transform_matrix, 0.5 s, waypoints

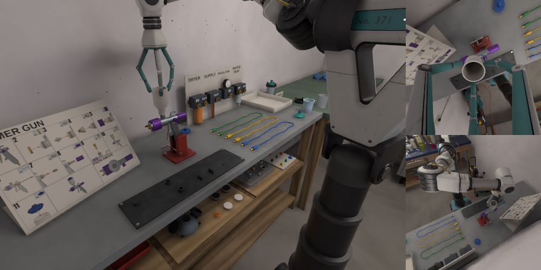R 314 -553 314, 0 0 -100, -76 65 0, 62, tips 0 -37 199, 32 18 199, -33 19 200. Base. Camera 529 217 530, -40 -79 -46, -89 46 -2
matrix: -0.650 -0.760 0.001 0.314 -0.760 0.650 0.000 -0.553 0.000 -0.001 -1.000 0.314; gripper: 0.062; thumb: 0.000 -0.037 0.199; index: 0.032 0.018 0.199; middle: -0.033 0.019 0.200
base: 0.000 0.000 0.000

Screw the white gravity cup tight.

matrix: 0.464 -0.886 -0.002 0.313 -0.886 -0.464 0.002 -0.553 -0.003 0.001 -1.000 0.314; gripper: 0.063; thumb: 0.000 -0.038 0.199; index: 0.032 0.018 0.200
base: 0.000 0.001 0.000
